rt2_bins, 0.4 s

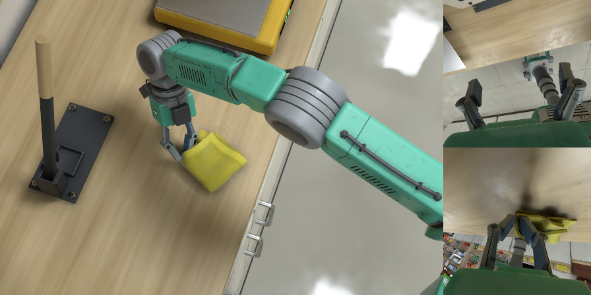R 585 -328 33, -34 44 -83, -65 -75 -14, 10. L 496 188 349, 0 0 -100, 0 -100 0, 116. Base. Camera 321 190 1377, 13 -38 -92, -93 -37 2

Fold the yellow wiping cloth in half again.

0 131 126 128 128 128 128 226 128 128 128 128 128 128 0 128 128 128
